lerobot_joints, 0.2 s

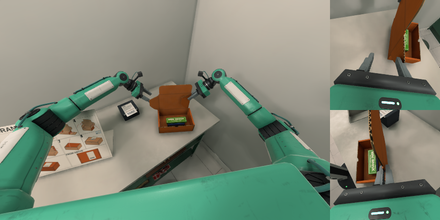R joints 45 45 -36 86 97 -83 -62, 642 -256 179, 3 70 -71, 100 -5 0, 4. L joints 72 25 -77 72 110 -62 -58, 694 4 173, -5 -70 -71, -100 7 0, 62. Torso joints 744. Base. Head -9 49. Camera 135 -15 672, 65 -10 -75, -15 -99 0
{"right_j1.pos": 45.2, "right_j2.pos": 44.7, "right_j3.pos": -36.1, "right_j4.pos": 86.2, "right_j5.pos": 97.4, "right_j6.pos": -83.2, "right_j7.pos": -62.2, "right_grip.pos": 4, "left_j1.pos": 71.7, "left_j2.pos": 24.9, "left_j3.pos": -76.9, "left_j4.pos": 71.8, "left_j5.pos": 109.6, "left_j6.pos": -62.0, "left_j7.pos": -58.4, "left_grip.pos": 56, "t1.pos": 744.4, "forward.pos": 0.0, "left.pos": 0.0, "turn_left.pos": 0.0, "pan.pos": -8.7, "tilt.pos": 48.6}

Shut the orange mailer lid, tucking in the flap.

{"right_j1.pos": 45.0, "right_j2.pos": 44.7, "right_j3.pos": -36.0, "right_j4.pos": 86.3, "right_j5.pos": 97.3, "right_j6.pos": -82.7, "right_j7.pos": -61.9, "right_grip.pos": 0, "left_j1.pos": 71.0, "left_j2.pos": 26.6, "left_j3.pos": -77.5, "left_j4.pos": 78.2, "left_j5.pos": 107.4, "left_j6.pos": -59.6, "left_j7.pos": -53.8, "left_grip.pos": 56, "t1.pos": 744.4, "forward.pos": 0.0, "left.pos": 0.0, "turn_left.pos": 0.0, "pan.pos": -8.7, "tilt.pos": 48.6}
